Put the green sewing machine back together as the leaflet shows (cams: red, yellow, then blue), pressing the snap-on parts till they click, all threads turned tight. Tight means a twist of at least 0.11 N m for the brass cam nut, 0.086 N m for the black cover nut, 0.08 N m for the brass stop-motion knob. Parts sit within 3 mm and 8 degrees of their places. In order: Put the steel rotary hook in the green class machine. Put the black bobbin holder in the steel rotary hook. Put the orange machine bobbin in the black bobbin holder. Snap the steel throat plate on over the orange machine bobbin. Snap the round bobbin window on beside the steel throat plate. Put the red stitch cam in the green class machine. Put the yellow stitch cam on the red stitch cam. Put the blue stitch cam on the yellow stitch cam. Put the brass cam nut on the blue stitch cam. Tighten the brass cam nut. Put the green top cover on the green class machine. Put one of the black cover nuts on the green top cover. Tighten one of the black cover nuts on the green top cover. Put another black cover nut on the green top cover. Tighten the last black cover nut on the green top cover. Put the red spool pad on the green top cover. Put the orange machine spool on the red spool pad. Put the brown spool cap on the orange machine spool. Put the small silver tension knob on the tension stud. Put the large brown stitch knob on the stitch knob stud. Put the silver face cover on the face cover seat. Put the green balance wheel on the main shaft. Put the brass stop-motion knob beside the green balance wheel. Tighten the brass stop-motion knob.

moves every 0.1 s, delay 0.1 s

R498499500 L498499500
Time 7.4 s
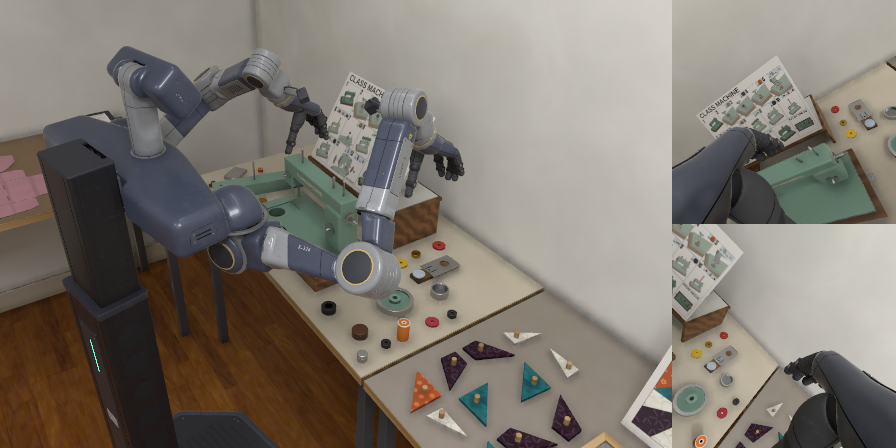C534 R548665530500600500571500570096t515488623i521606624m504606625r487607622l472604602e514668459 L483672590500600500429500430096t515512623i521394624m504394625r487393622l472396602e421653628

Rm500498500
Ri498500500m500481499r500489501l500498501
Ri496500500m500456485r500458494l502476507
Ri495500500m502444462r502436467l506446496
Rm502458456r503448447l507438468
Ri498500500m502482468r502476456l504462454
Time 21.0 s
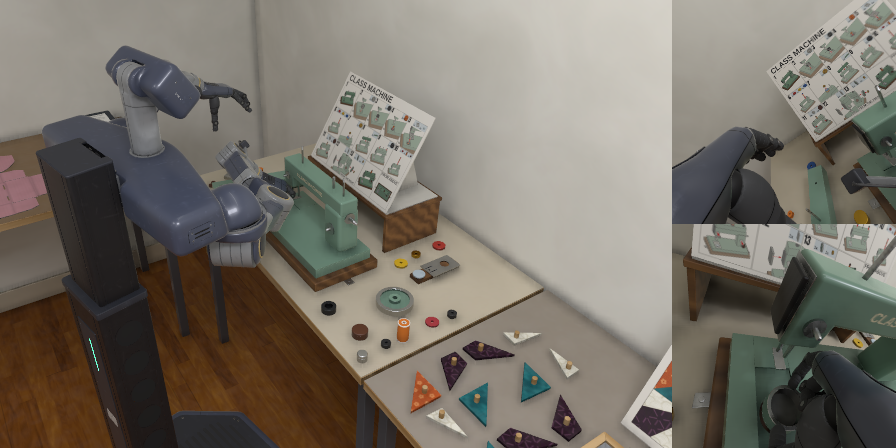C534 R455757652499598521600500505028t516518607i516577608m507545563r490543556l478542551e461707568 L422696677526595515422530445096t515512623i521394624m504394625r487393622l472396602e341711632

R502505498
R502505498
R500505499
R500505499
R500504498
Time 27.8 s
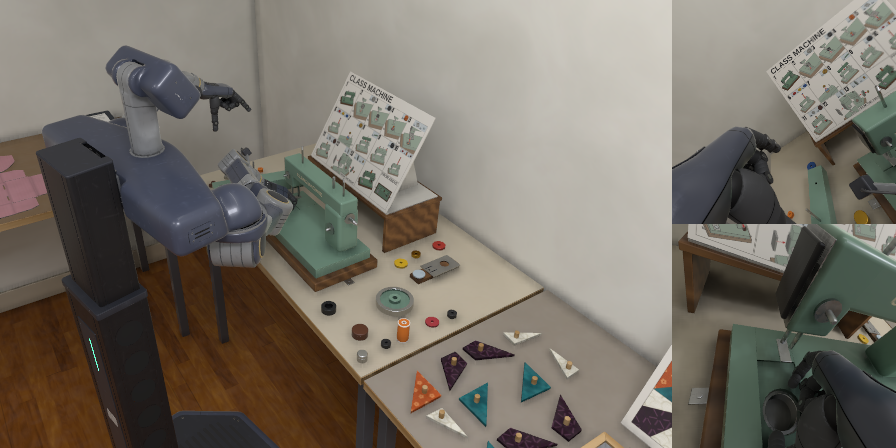C534 R456763652499598521600500505033t515514609i516579609m507544567r490541558l478540553e460709568 L422696677526596515422530445072t515512623i515395624m506456574r490460566l478461560e340709632

Le474470492
Le476469491
Rt499500499 Le480468491
Le483466491
Le490476494
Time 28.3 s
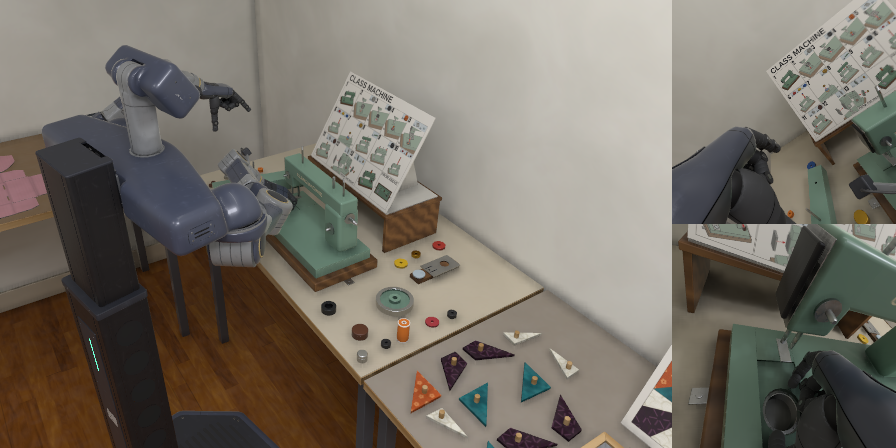C534 R456763652499598521600500505032t514514609i516579609m507544567r490541558l478540553e460709568 L422696677526596515422529445072t515512623i515395624m506456574r490460566l478461560e327693627

hold
hold
Rt500499501
hold
hold
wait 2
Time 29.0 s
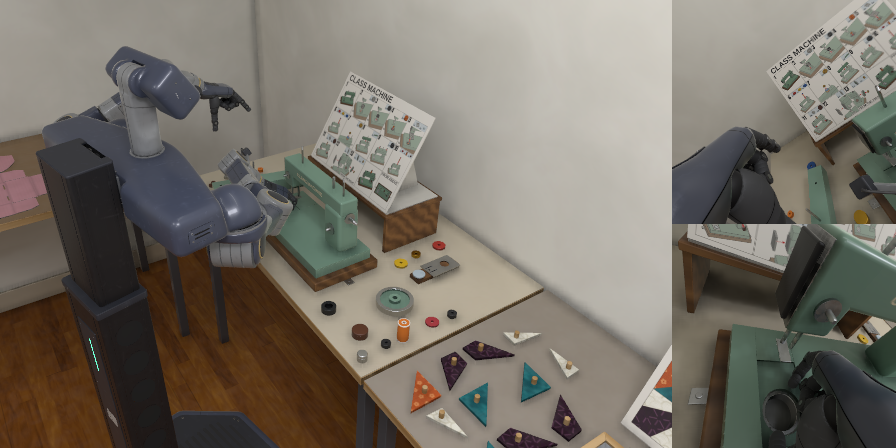C534 R456763652499598521600500505032t515514609i516579609m507544567r490541558l478540553e460709568 L422696677526596515422529445072t515512623i515395624m506456574r490460566l478461560e324687626

hold
hold
hold
Rt501500501
hold
hold
Rt500499500
hold
hold
hold
hold
hold
hold
hold
hold
hold
Rt499499500
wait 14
Rt499498500
hold
hold
Rt499499500
hold
hold
hold
hold
Rt499500500
hold
hold
hold
hold
hold
hold
hold
hold
Rt500500501
hold
hold
hold
hold
hold
hold
hold
hold
hold
Le504511503
Le513527508
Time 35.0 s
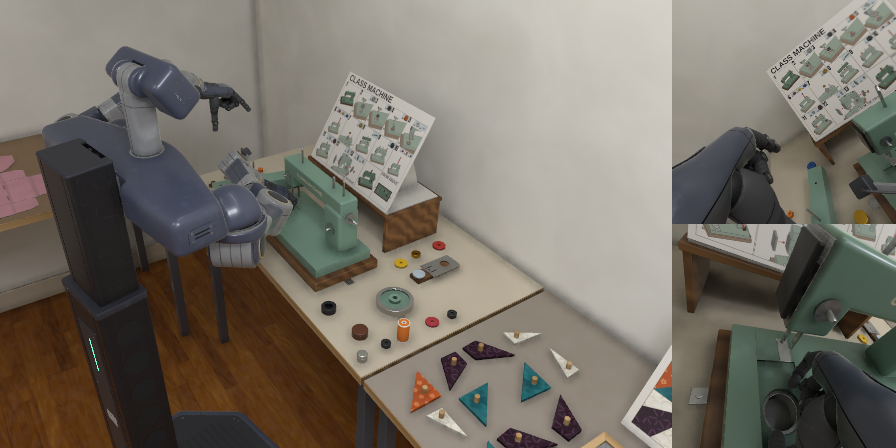C534 R456763652499598521600500505033t515514609i516579609m507544567r490541558l478540553e460709568 L422696677526595515422530445072t515512623i515395624m506456574r490460566l478461560e325688626

Rt499500499 Le519535510
Le521535509
Le525534509
Le527532508
Le528528507
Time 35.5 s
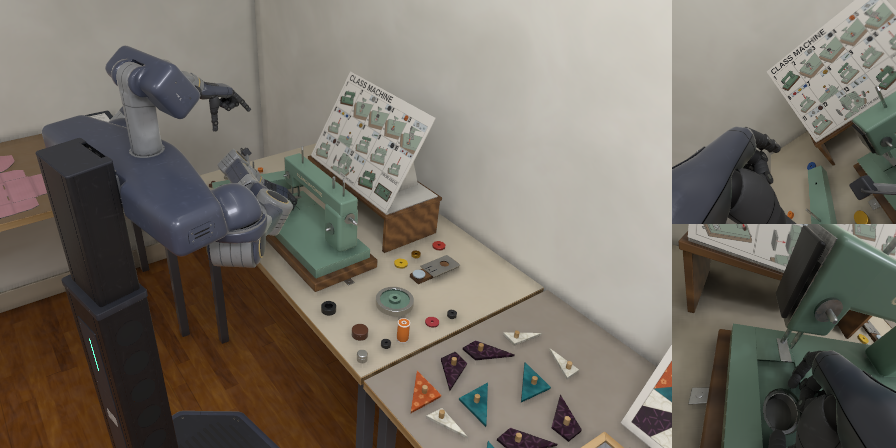C534 R456763652499598521600500505032t514514608i516579609m507544567r490541558l478540553e460709568 L422696677526595515422530445072t515512623i515395624m506456574r490460566l478461560e334704630

Le524521505
Rt500499501
hold
hold
hold
hold
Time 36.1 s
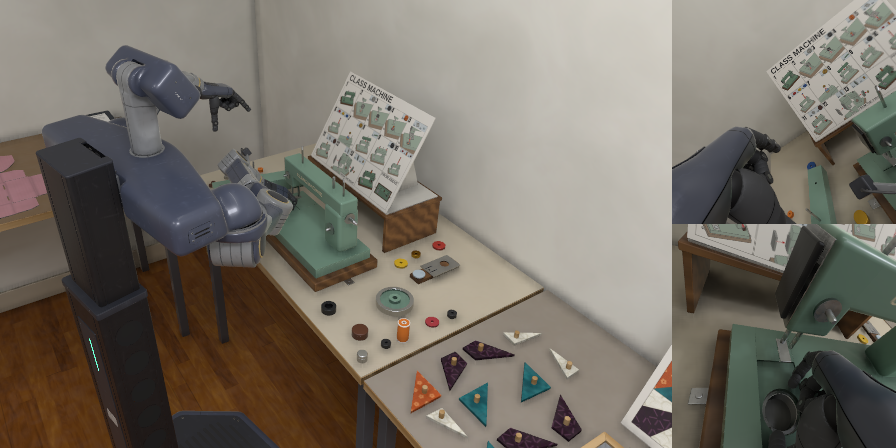C534 R456763652499598521600500505033t514514609i516579609m507544567r490541558l478540553e460709568 L422696677526595515422530445072t515512623i515395624m506456574r490460566l478461560e343712632

hold
hold
hold
hold
hold
Rt500499500
Rt501499500
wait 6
Rt499500501
hold
L500497499
L500494499
L500489498
L500483498
Rt499499500 L500480498
